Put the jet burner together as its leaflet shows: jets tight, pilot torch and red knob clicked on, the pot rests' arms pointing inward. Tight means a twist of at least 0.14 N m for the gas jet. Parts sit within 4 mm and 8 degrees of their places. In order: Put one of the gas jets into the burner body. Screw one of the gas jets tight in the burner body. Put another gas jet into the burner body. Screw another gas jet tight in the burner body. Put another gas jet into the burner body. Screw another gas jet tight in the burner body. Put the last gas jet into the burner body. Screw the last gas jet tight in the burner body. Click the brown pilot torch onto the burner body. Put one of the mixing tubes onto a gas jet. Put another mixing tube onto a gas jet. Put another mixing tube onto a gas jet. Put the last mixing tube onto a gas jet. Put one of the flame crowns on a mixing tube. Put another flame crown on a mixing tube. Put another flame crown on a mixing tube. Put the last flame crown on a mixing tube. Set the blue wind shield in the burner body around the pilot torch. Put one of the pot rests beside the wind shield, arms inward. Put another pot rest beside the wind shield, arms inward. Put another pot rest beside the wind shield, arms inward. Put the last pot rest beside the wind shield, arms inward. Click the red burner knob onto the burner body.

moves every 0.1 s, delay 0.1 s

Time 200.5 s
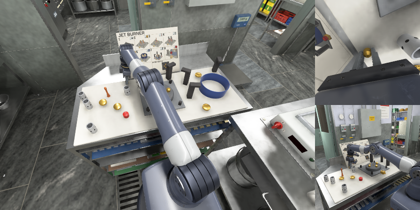C552 R450656424484599498513500401024e495589349 E486552

R525466491500494500500
R533470488500489500500
R535481486500484500500
R536488486500481500500
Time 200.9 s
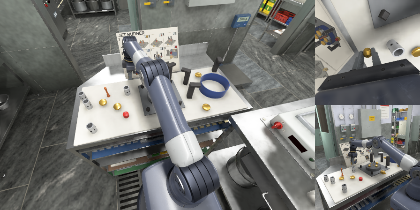C552 R459644421485599497522500403024e500574345 E486552

R534493487500481500500
R534496488500481500500
R533497488500482500500
R534499487500481499500
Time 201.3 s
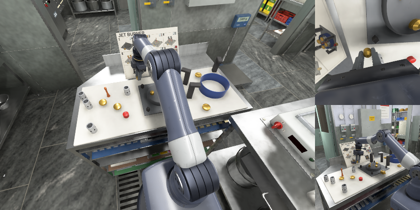C552 R474640415486599493549501413024e508563341 E486552

R534499487500482499500
R536499487500482500500
R538500487500482500500
R538502486500485500500
